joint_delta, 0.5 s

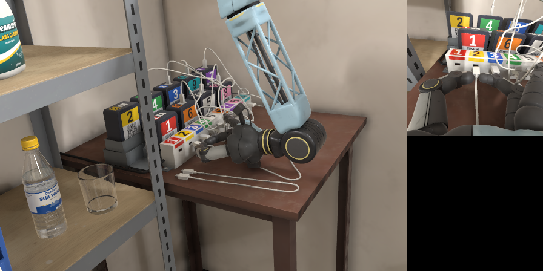R joints 6 97 -2 106 1 -103 91, 670 -87 43, 97 -12 -19, -11 -99 3, 8, tips 0 -14 158, 30 124 158, 0 18 160, -30 126 155. Torso joints 821. Base. Camera 191 822 484, 43 -82 -37, -90 -43 -9

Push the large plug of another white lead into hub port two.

R499499501498499503499492t500513492i500500500m500479488r500500500 B500500500
